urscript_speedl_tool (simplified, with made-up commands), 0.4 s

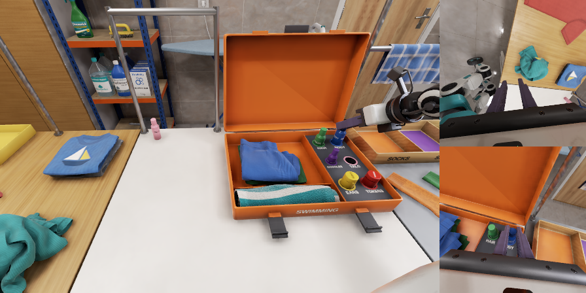R 401 363 540, -15 71 69, 98 0 21, 19. L -440 250 28, 18 96 23, -42 -14 89, 31. Base. Head -24 40. Camera 1271, 0 64 77, 100 0 0

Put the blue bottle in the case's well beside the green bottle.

right: speedl(in_tool([-0.016, -0.001, 0.017, 0.00, 0.00, 0.00]), a=5)
right: rq_move(225)
left: speedl(in_tool([0.000, 0.000, 0.000, 0.00, 0.00, 0.00]), a=5)
left: rq_move(193)
set_base([0.000, 0.000, 0.000])
set_head([0.00, 0.00])
